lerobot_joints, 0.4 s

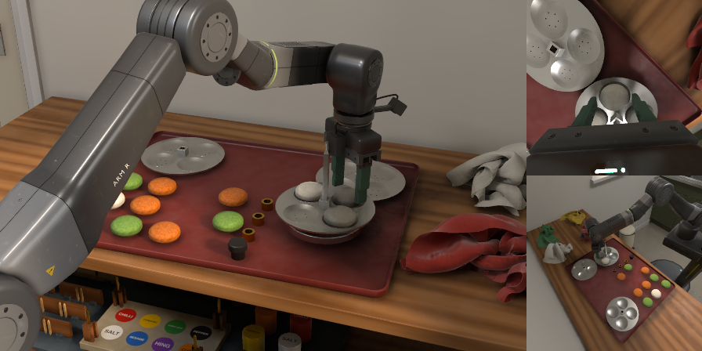R joints -66 67 38 0 77 26, 408 625 70, -1 -1 -100, 64 -77 0, 63. Torso joints 474. Base. Camera 502 -521 702, -19 86 -47, 98 21 -1
{"j1.pos": -66.0, "j2.pos": 66.6, "j3.pos": 37.5, "j4.pos": 0.2, "j5.pos": 76.5, "j6.pos": 26.3, "grip.pos": 57, "t1.pos": 474.3, "forward.pos": 0.0, "left.pos": 0.0, "turn_left.pos": 0.0}

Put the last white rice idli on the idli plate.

{"j1.pos": -66.5, "j2.pos": 61.8, "j3.pos": 39.0, "j4.pos": 4.5, "j5.pos": 86.3, "j6.pos": 31.1, "grip.pos": 57, "t1.pos": 474.3, "forward.pos": -0.2, "left.pos": -0.1, "turn_left.pos": 0.0}
